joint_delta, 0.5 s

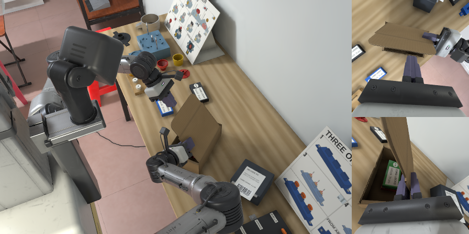R joints 78 -11 -123 95 -6 -78 77, 447 218 138, 84 48 -26, 53 -59 62, 7. L joints 26 75 -24 127 85 -69 -8, 429 329 258, 34 -40 -85, -77 -64 -1, 0. Torso joints 378. Base. Camera 198 -435 1116, 20 62 -76, 92 -38 -7

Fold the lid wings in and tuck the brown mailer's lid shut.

R447479507460465460365493 L478445457505410515527500 B500500500
